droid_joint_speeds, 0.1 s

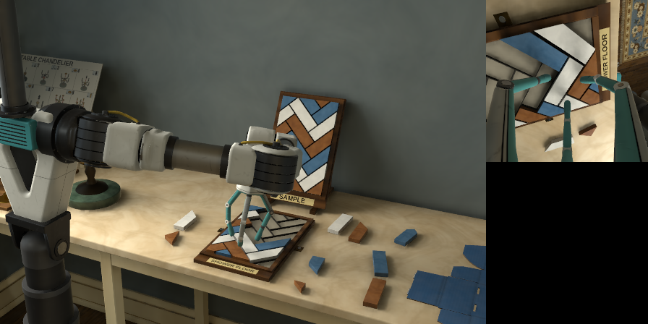R joints 71 76 -84 100 -89 83 65, 407 -368 42, -14 10 -99, -74 66 17, 67, tips 0 -45 199, 32 20 199, -32 19 199. Torso joints 391. Base. Camera -964 -1072 916, 82 42 -38, 46 -89 0

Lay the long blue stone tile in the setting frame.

[0.07, 0.15, 0.07, 0.44, -0.33, -0.08, 0.33, 0.57, 0.000, 0.010, -0.003, 0.000, 0.000, 0.000, 0.000, 0.000, 0.000, 0.000, 0.000, 0.000, 0.00]
